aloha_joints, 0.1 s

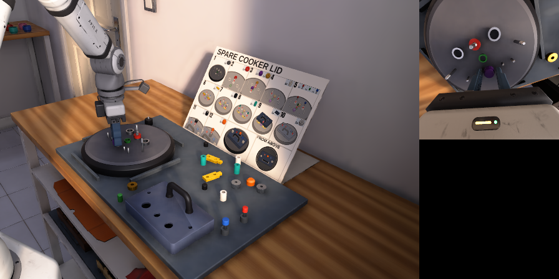R joints -11 29 110 0 41 52, 552 95 73, 0 0 -100, -66 -75 0, 31. Torso joints 502. Base. Camera -113 -517 557, 79 38 -48, 45 -89 3
[-0.190, 0.515, 1.914, 0.002, 0.711, 0.915, 0.28, 0.502, 0.000, 0.000, 0.000]

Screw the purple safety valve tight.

[-0.190, 0.515, 1.913, 0.003, 0.713, 0.408, 0.28, 0.502, 0.000, 0.000, 0.000]
